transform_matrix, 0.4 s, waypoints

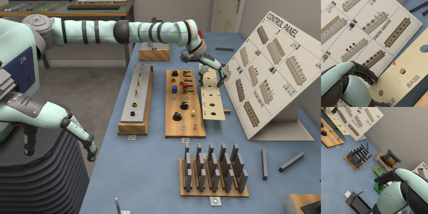R 398 -331 195, -1 0 -100, 100 0 -1, 81, tips 13 -10 103, 18 89 104, 3 90 105. L 728 125 52, 1 0 -100, -100 8 -1, 48, tips 12 -9 105, 18 -69 105, 4 -71 105. Base. Camera 563 -573 457, -2 81 -59, 100 1 -1
right matrix: 0.002 1.000 -0.006 0.398 1.000 -0.002 0.003 -0.331 0.003 -0.006 -1.000 0.195; gripper: 0.081; thumb: 0.013 -0.010 0.103; index: 0.018 0.089 0.104; middle: 0.003 0.090 0.105
left matrix: -0.075 -0.997 0.010 0.728 -0.997 0.075 -0.002 0.125 0.002 -0.010 -1.000 0.052; gripper: 0.048; thumb: 0.012 -0.009 0.105; index: 0.018 -0.069 0.105; middle: 0.004 -0.071 0.105
base: 0.000 0.000 0.000

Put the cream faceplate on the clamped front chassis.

right matrix: 0.002 1.000 -0.005 0.397 1.000 -0.002 0.002 -0.331 0.002 -0.005 -1.000 0.196
left matrix: -0.051 -0.999 0.008 0.631 -0.999 0.051 -0.003 0.126 0.003 -0.008 -1.000 0.089; gripper: 0.033; thumb: 0.013 -0.029 0.102; index: 0.018 -0.056 0.103; middle: 0.003 -0.064 0.104
